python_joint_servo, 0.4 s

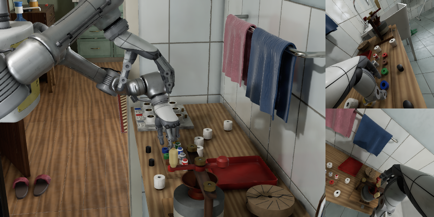R joints 68 82 -31 114 -99 92 -133, 536 -290 1168, 0 0 -100, 100 0 0, 104, tips 9 -10 133, 25 112 135, 7 113 135, -11 113 131. L joints 37 40 -47 118 48 -69 14, 578 78 830, 0 0 -100, -58 82 0, 23, tips 14 -23 135, 16 -78 136, 7 -47 80, -11 -43 71. Torso joints 688. Base. Camera 625 -1321 1492, -4 94 -35, 100 4 0
right.servo_j([1.193, 1.424, -0.547, 1.989, -1.722, 1.602, -2.319])
right.gripper.move(0.104)
right.move_thumb(0.009, -0.010, 0.133)
right.move_index(0.025, 0.112, 0.135)
right.move_middle(0.007, 0.113, 0.135)
right.move_ring(-0.011, 0.113, 0.131)
left.servo_j([0.652, 0.692, -0.814, 2.066, 0.843, -1.212, 0.238])
left.gripper.move(0.023)
left.move_thumb(0.014, -0.023, 0.135)
left.move_index(0.016, -0.078, 0.136)
left.move_middle(0.007, -0.047, 0.080)
left.move_ring(-0.011, -0.043, 0.071)
torso.move(0.688)
base.move(0.000, 0.000, 0.000)

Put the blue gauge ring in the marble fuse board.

left.servo_j([0.637, 0.685, -0.824, 2.046, 0.828, -1.191, 0.224])
left.gripper.move(0.013)
left.move_thumb(0.015, -0.031, 0.135)
left.move_index(0.016, -0.071, 0.136)
left.move_ring(-0.011, -0.043, 0.070)
